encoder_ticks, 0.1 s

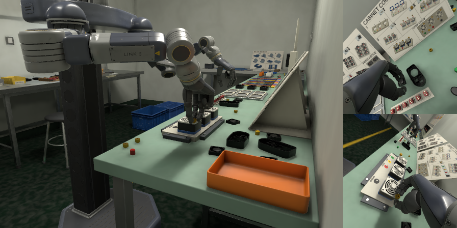R joints 46 84 -87 80 114 -70 -57, 510 -144 70, 0 0 -100, 9 100 0, 17, tips 15 31 124, 23 63 125, 6 62 125, -10 40 66, -22 39 59. L joints 87 65 -67 106 64 -80 7, 452 406 99, 0 0 -100, -100 0 0, 23, tips 15 -28 124, 24 -66 126, 6 -66 126, -10 -40 66, -21 -39 59. Torso joints 477. Base. Camera 775 -791 267, -45 85 -26, 88 47 0
2574,3007,1057,2953,3347,1257,1397,17,15,31,124,23,63,125,6,62,125,-10,40,66,-22,39,59,3032,2786,1291,3249,2776,1132,2133,23,15,-28,124,24,-66,126,6,-66,126,-10,-40,66,-21,-39,59,477,0,0,2048

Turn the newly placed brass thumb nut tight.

2457,3009,1080,2785,3405,1047,1084,17,15,31,124,23,63,125,6,62,125,-10,40,66,-21,39,59,3032,2787,1292,3249,2778,1131,2133,23,16,-29,124,24,-66,126,6,-66,126,-10,-40,66,-21,-39,60,476,0,0,2048
